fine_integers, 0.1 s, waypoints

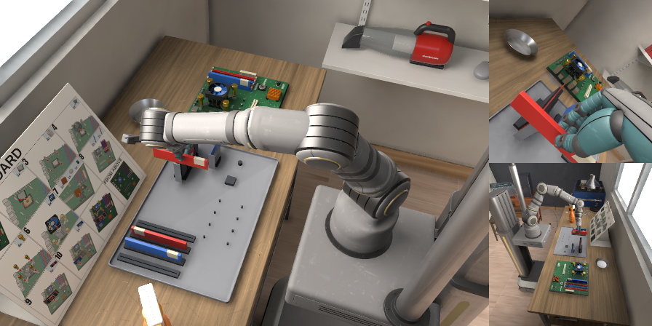R 482 -6 141, 0 -1 -100, 1 -100 1, 3, tips 13 32 105, 20 47 106, 6 47 106. Base. Camera 153 622 926, 18 -63 -76, -95 -31 3
48213,-572,14128,31363,148,-8,254,1267,3163,10466,1992,4656,10593,578,4697,10559,0,0,0

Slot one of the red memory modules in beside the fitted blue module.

48495,-11008,14128,31419,152,-10,0,1371,4350,10033,1862,4050,10385,490,4296,10299,14,93,1
